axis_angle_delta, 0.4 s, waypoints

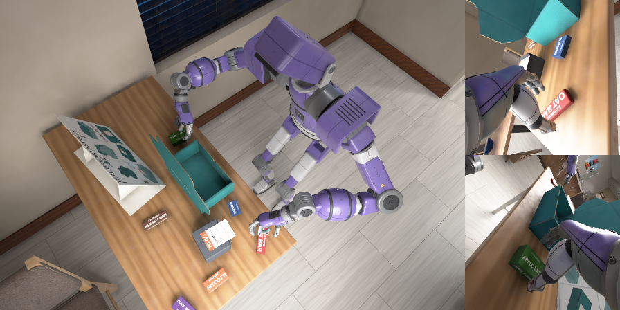R 417 -330 66, 45 -4 -89, 10 100 1, 84, tips 15 -3 125, 24 96 126, 6 96 125, -10 40 66. L 415 254 53, 36 28 -89, -70 72 -6, 69, tips 15 -5 125, 24 -88 126, 6 -89 125, -10 -40 66. Base. Camera 715 402 1291, -29 -35 -89, -79 61 2

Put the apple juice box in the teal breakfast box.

right position: 0.8 -0.1 -2.4; gripper: 7.3; thumb: 0.0 0.6 0.0; index: 0.0 -0.5 0.0; middle: 0.0 -0.9 0.0; ring: 0.0 0.0 0.0
left thumb: 0.0 0.0 0.0; index: 0.0 0.0 0.0; middle: 0.0 0.0 0.0; ring: 0.1 0.0 0.0
base: 0.0 0.0 0.0
